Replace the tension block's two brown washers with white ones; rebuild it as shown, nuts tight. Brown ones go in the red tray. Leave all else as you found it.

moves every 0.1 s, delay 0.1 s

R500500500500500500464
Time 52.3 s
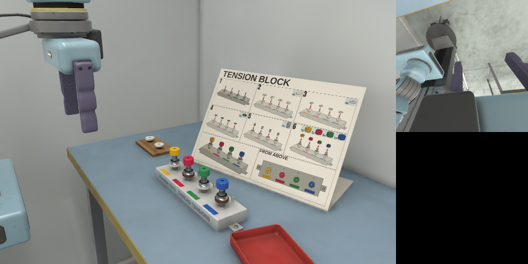C520 R462532356501600499555499417072e392456391

R502501502500504500500
R505504504500511500500
R509508508500522500500
R514512513500533500500
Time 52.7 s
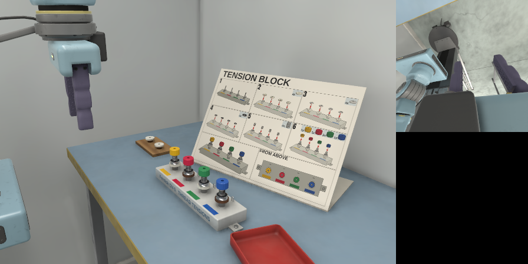C520 R463533357501600499545499411046e393457391

R517514516500539500500
R518514517500540500500
R517514516500542500500
R518515516500542500500
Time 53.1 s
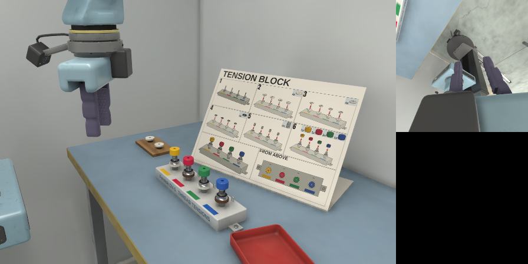C520 R470539364501600499488500401036e398458391

R518515516500541500500
R518515517500541500500
R517514517500542500500
R518515517500543500500
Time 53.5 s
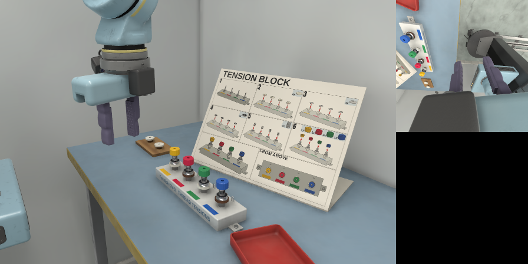C520 R478545371501600500433500426036e406460392

R519515517500544500500e519507504
R519515517500544500500e520508504
R518516517500546500500
R519516518500546500500
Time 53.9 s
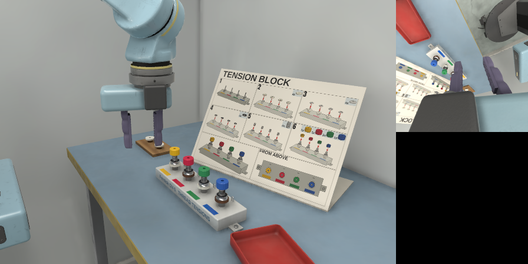C520 R486552379500600500401500484036e414463394

R520516518500547500500
R520517519500548500500
R520517519500548500500
R521517519500549500500
